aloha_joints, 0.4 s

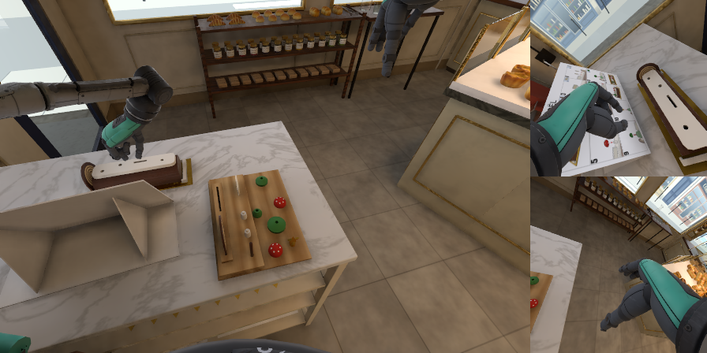R joints 93 38 -71 85 -116 85 -136, 588 -154 441, 0 0 -100, 100 0 0, 96, tips 15 -12 123, 21 106 124, 4 106 125, -13 107 122, -28 104 102. L joints 90 44 -110 69 70 -102 141, 508 418 193, 0 8 -100, 41 -91 -7, 7, tips 15 -31 125, 16 -63 125, 7 -44 74, -10 -40 66, -22 -40 60. Torso joints 427. Base. Camera 81 9 625, 67 8 -74, 12 -99 0
[1.571, 0.766, -1.917, 1.209, 1.216, -1.783, 2.459, 0.07, 0.015, -0.031, 0.125, 0.016, -0.063, 0.125, 0.007, -0.044, 0.074, -0.010, -0.040, 0.066, -0.022, -0.040, 0.060, 1.632, 0.658, -1.237, 1.491, -2.022, 1.485, -2.368, 1.00, 0.015, -0.012, 0.123, 0.021, 0.106, 0.124, 0.004, 0.106, 0.125, -0.013, 0.107, 0.122, -0.028, 0.104, 0.102, 0.427, 0.000, 0.000, 0.000]

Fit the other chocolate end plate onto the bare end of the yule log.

[1.565, 0.640, -1.898, 1.261, 1.394, -1.938, 2.535, 0.07, 0.015, -0.031, 0.125, 0.016, -0.062, 0.125, 0.006, -0.043, 0.074, -0.010, -0.040, 0.066, -0.022, -0.040, 0.060, 1.634, 0.658, -1.236, 1.490, -2.021, 1.487, -2.369, 1.00, 0.015, -0.012, 0.123, 0.021, 0.106, 0.124, 0.004, 0.106, 0.125, -0.013, 0.107, 0.122, -0.028, 0.104, 0.102, 0.425, 0.000, 0.000, 0.000]
